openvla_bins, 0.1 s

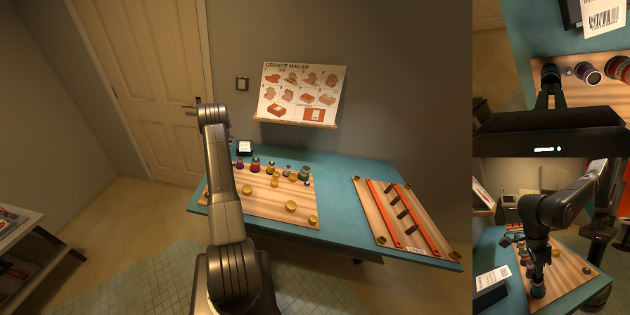R -73 -33 1078, 0 76 64, 97 15 -18, 10. Base. Camera 1540, 0 -76 -65

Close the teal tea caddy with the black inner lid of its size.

128 130 130 128 128 128 1 128 128 128
